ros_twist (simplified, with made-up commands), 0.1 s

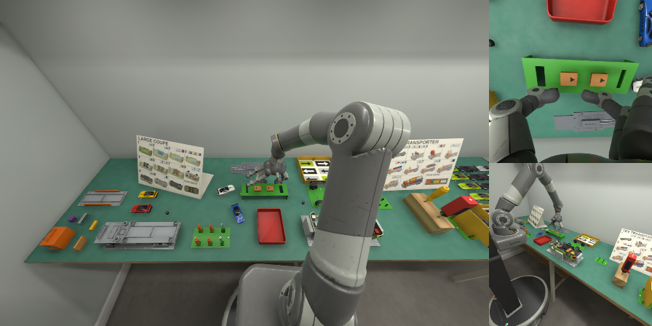R 586 62 100, 0 5 -100, -8 100 5, 37, tips 0 -31 157, 30 125 157, 0 29 160, -30 125 157. Base. Camera 21 163 812, 70 5 -71, 8 -100 0

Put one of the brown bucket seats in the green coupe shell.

twist: {linear: {x: 0.001, y: 0.001, z: -0.070}, angular: {x: 0.00, y: 0.00, z: 0.00}}
gripper: {position: 0.037}
thumb: {thumb_x: 0.000, thumb_y: 0.000, thumb_z: 0.000}
index: {index_x: 0.000, index_y: 0.000, index_z: 0.000}
middle: {middle_x: 0.000, middle_y: 0.000, middle_z: 0.000}
ring: {ring_x: 0.000, ring_y: 0.000, ring_z: 0.000}
cmd_vel: {linear: {x: 0.000, y: 0.000}, angular: {z: 0.00}}
